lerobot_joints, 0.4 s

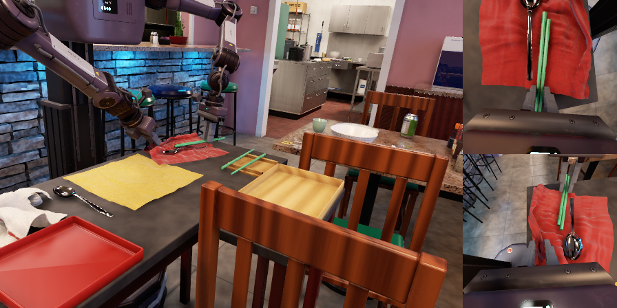R joints 61 38 -125 116 -4 -17 -133, 239 50 34, 0 70 -71, 100 0 0, 18. L joints 75 62 -116 113 -51 -14 -152, 330 230 24, -4 -14 -99, -96 30 0, 15. Torso joints 809. Base. Camera 987 -743 379, -47 82 -33, 85 52 8
{"right_j1.pos": 61.4, "right_j2.pos": 37.6, "right_j3.pos": -125.0, "right_j4.pos": 115.8, "right_j5.pos": -4.4, "right_j6.pos": -16.5, "right_j7.pos": -133.2, "right_grip.pos": 16, "left_j1.pos": 74.8, "left_j2.pos": 61.6, "left_j3.pos": -116.0, "left_j4.pos": 113.5, "left_j5.pos": -50.9, "left_j6.pos": -14.3, "left_j7.pos": -151.8, "left_grip.pos": 14, "t1.pos": 809.4, "forward.pos": 0.0, "left.pos": 0.0, "turn_left.pos": 0.0}

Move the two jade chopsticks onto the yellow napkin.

{"right_j1.pos": 71.9, "right_j2.pos": 42.9, "right_j3.pos": -125.5, "right_j4.pos": 126.1, "right_j5.pos": -15.9, "right_j6.pos": -21.2, "right_j7.pos": -124.6, "right_grip.pos": 32, "left_j1.pos": 79.1, "left_j2.pos": 62.9, "left_j3.pos": -113.5, "left_j4.pos": 117.2, "left_j5.pos": -56.7, "left_j6.pos": -12.8, "left_j7.pos": -146.0, "left_grip.pos": 9, "t1.pos": 810.4, "forward.pos": -0.2, "left.pos": -0.1, "turn_left.pos": 0.0}
